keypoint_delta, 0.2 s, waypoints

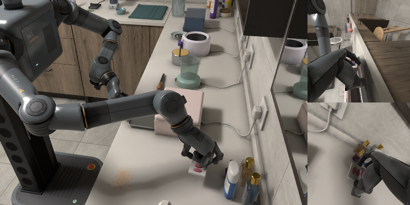R 136 636 564, 0 100 0, 88 0 -48, 28, tips 17 15 109, 27 76 110, 6 44 67, -13 40 59. L -99 657 857, 77 61 -17, 12 12 99, 27, tips 16 -16 123, 26 -75 125, 6 -45 63, -14 -43 56. Camera 1524, -1 59 81, 100 1 0

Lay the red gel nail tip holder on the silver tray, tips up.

R488464517512500489490500511t501505499i500496500m500500497r500501498 L500501500499498485503502515t507469492i497530490m500500500r500500500
